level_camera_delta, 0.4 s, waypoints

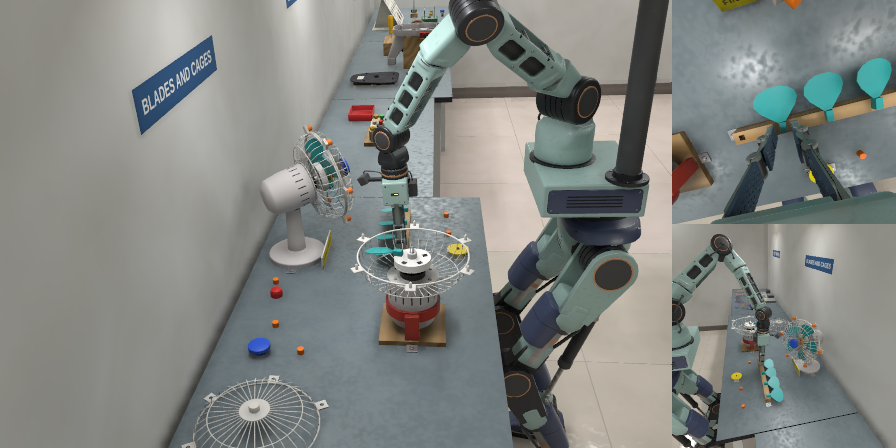R 113 801 1433, 6 100 -1, 13 0 99, 26. Base. Camera 863, -3 46 89, 100 6 0

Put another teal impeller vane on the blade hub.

R500510500500502500474
